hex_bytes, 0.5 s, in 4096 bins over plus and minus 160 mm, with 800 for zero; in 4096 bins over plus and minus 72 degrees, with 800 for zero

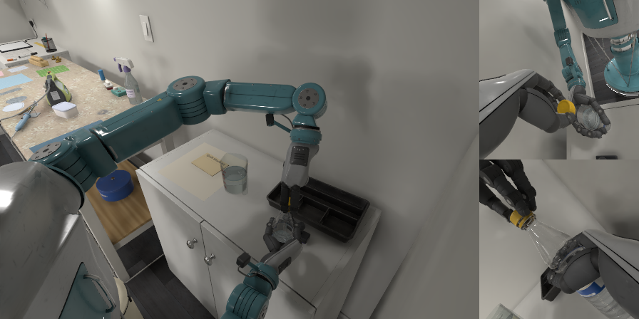R 83 544 454, -9 0 100, 100 -1 9, 11, tips 16 32 122, 21 64 123, 5 52 123. L 97 439 420, 0 100 0, 26 0 96, 21, tips 22 -27 124, 21 -67 125, 4 -59 124. Camera 655, -2 60 80, 100 3 0

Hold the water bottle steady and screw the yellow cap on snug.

8007FF801800800800FF08008008008008008008008008008037FE80A80A7FF8D2F147D18067F3800800800800800800
